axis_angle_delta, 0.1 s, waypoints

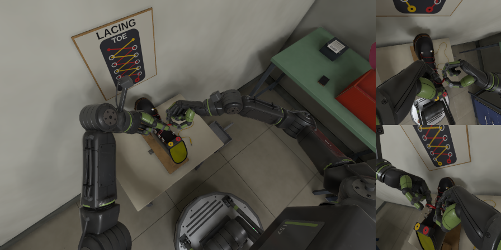R 526 -16 206, -12 86 -50, 99 8 -11, 0, tips 17 38 106, 20 51 108, 7 43 69, -10 41 61, -21 40 55. L 523 11 237, -63 -63 -46, -67 15 73, 5, tips 15 -33 125, 16 -60 126, 6 -44 74, -10 -40 66, -21 -39 60. Base. Camera 314 154 800, 27 -34 -90, -62 -78 11

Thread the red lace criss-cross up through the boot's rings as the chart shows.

right position: -0.1 -0.4 0.2; rotation: -0.98 0.22 0.05 9.3; thumb: 0.0 0.2 -0.1; index: 0.0 -0.3 -0.2; middle: 0.0 0.0 0.0; ring: 0.0 0.0 0.0; little: 0.0 0.0 0.0
left position: 0.5 0.1 0.0; rotation: 0.64 -0.73 0.24 5.4; gripper: 0.5; thumb: 0.0 0.0 0.0; index: 0.0 -0.1 0.0; middle: 0.0 0.0 0.0; ring: 0.0 0.1 -0.1; little: -0.1 -0.1 -0.1
base: 0.0 0.0 0.0
